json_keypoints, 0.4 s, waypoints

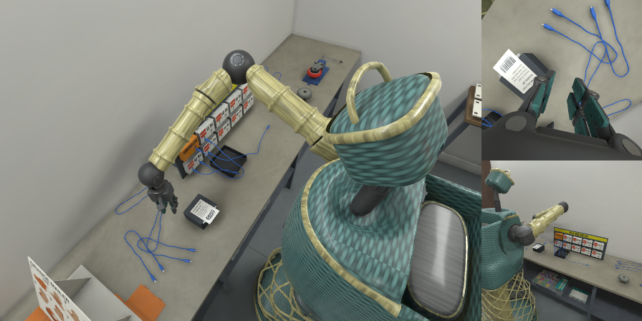R 661 124 993, -3 4 -100, 88 47 0, 34. Base. Camera 147 337 1912, 33 -49 -81, -86 -51 -4
{"arm": {"points": [664.5, 119.1, 1112.8, 637.6, 111.2, 993.0, 685.0, 136.6, 992.8]}, "base": [0.0, 0.0, 0.000]}

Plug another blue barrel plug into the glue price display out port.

{"arm": {"points": [655.6, 218.2, 1052.7, 634.6, 199.9, 932.9, 665.7, 243.7, 932.9]}}
